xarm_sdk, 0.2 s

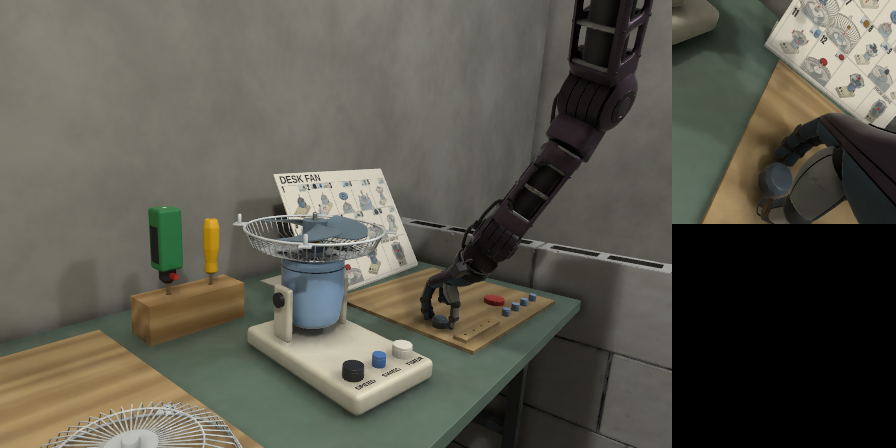R 270 -383 24, 0 0 -100, 86 -51 0, 41, tips 12 12 104, 20 66 106, 5 66 106, -8 34 56, -18 33 50. Base. Camera 92 446 363, 43 -88 -20, -89 -45 4
arm.set_servo_cartesian([270.2, -383.2, 24.2, -179.9, 0.1, 59.5])
arm.set_gripper_position(435)
arm.move_thumb(12.3, 12.5, 104.1)
arm.move_index(19.8, 66.3, 105.6)
arm.move_middle(5.0, 66.4, 105.6)
arm.move_ring(-8.2, 33.6, 55.5)
arm.move_little(-18.2, 32.9, 50.5)
base.move(0.0, 0.0, 0.0)

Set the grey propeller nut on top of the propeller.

arm.set_servo_cartesian([270.1, -383.3, 24.4, -179.9, 0.1, 59.5])
arm.set_gripper_position(302)
arm.move_thumb(12.2, 21.5, 105.1)
arm.move_index(19.8, 57.3, 105.6)
arm.move_middle(5.0, 57.4, 105.6)
arm.move_ring(-8.2, 33.5, 54.7)
arm.move_little(-17.8, 33.1, 50.1)
base.move(0.0, 0.1, 0.0)
